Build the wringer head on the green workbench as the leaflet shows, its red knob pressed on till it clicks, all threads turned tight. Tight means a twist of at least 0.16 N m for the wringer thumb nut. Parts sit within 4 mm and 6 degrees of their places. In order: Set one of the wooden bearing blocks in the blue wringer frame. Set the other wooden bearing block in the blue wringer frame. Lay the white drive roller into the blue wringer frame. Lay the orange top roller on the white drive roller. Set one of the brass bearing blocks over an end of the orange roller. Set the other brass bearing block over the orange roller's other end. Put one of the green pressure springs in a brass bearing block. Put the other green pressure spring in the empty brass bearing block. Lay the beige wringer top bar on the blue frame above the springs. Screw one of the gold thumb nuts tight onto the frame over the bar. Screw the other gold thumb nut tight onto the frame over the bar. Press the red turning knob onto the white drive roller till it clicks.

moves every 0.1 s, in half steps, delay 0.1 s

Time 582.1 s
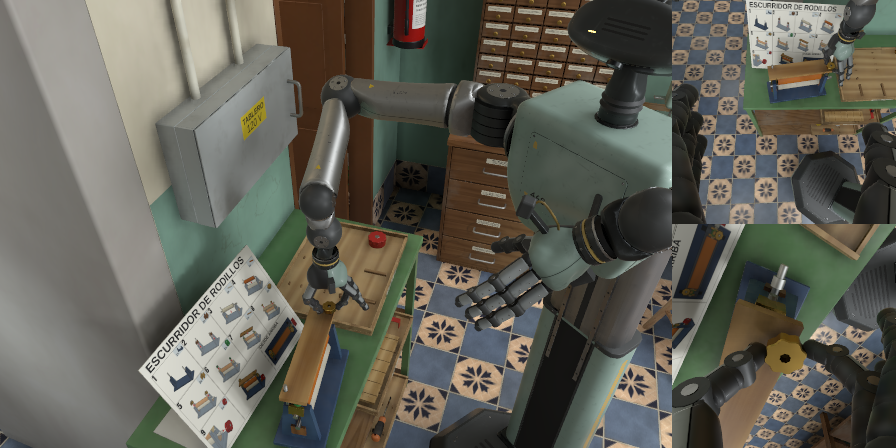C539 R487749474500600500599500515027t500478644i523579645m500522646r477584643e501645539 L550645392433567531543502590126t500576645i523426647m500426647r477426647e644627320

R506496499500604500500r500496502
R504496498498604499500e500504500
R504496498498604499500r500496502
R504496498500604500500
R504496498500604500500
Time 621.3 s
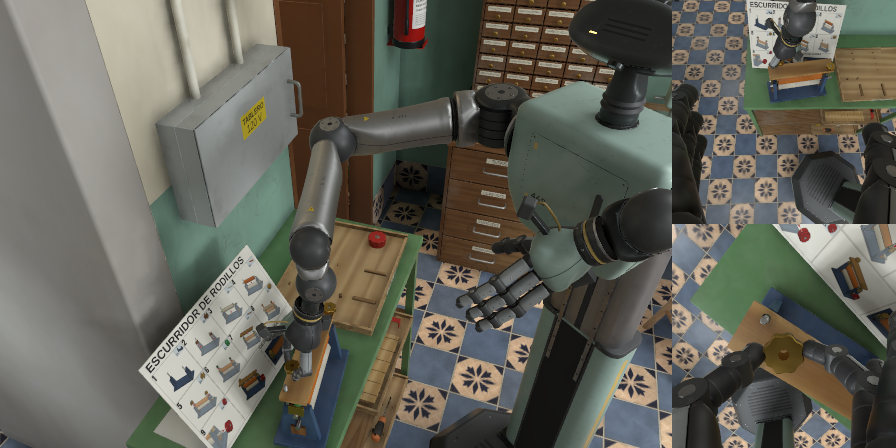C539 R469742424474596492456495590028t500476644i523586642m500522646r477578645e495651501 L551645391433567531543502590126t500576645i523426647m500426647r477426647e644627320

hold
R499498504
R500498503
hold
hold
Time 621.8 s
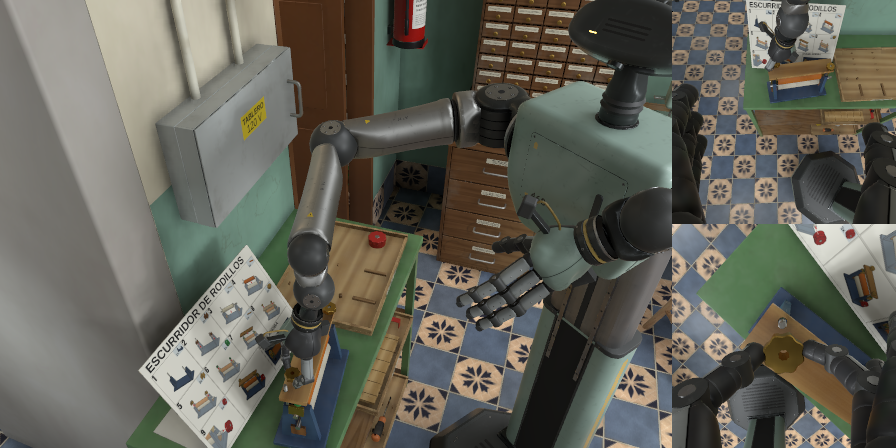C539 R469743422475597491451495587028t500476644i523586642m500522646r477578645e495651498 L551645392433567531543502590126t500576645i523426647m500426647r477426647e644627320

R500498503
hold
hold
hold
R499500502
R496500499
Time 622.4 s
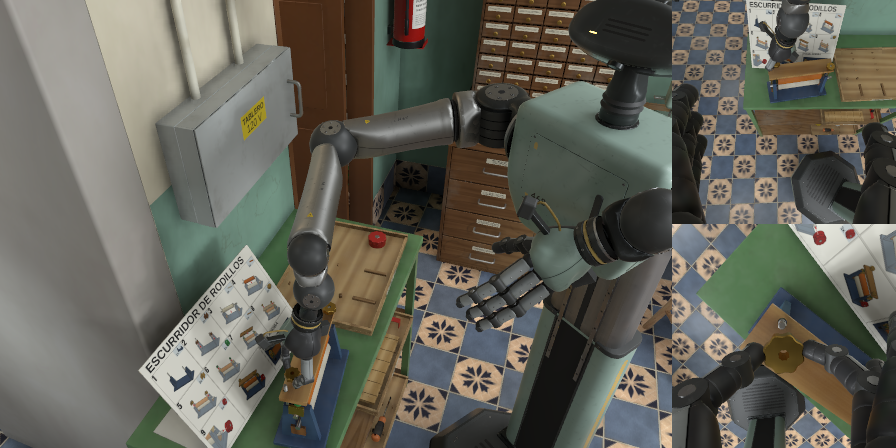C539 R469743422475596491451495587028t500476644i523586642m500522646r477578645e495652498 L551645391433567531543502590126t500576645i523426647m500426647r477426647e644627320

R492500497
R491500496
R491500499
R491500499
R492500497500500503500
